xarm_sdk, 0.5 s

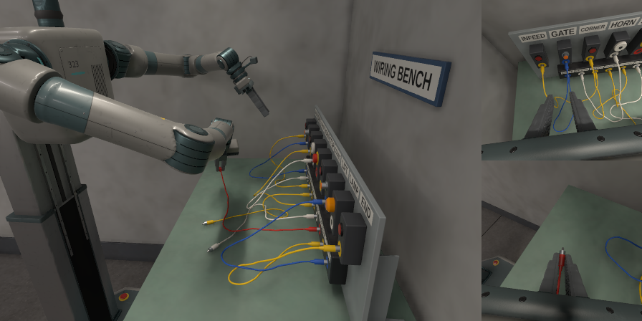R 426 303 112, -18 56 -81, 95 32 0, 13. L 610 408 321, 57 1 -82, 2 -100 0, 34. Base. Camera 667 -794 607, -13 91 -38, 99 12 -3
right.set_servo_cartesian([426.0, 303.4, 111.8, 180.0, -35.8, 108.5])
right.set_gripper_position(83)
left.set_servo_cartesian([610.5, 408.4, 321.4, 179.7, -34.9, 1.1])
left.set_gripper_position(226)
base.move(0.0, 0.0, 0.0)

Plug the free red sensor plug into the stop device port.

right.set_servo_cartesian([472.9, 267.9, 178.6, 180.0, -35.8, 84.6])
right.set_gripper_position(1)
left.set_servo_cartesian([610.5, 408.5, 321.3, 179.8, -34.9, 1.1])
base.move(0.2, 0.0, 0.0)
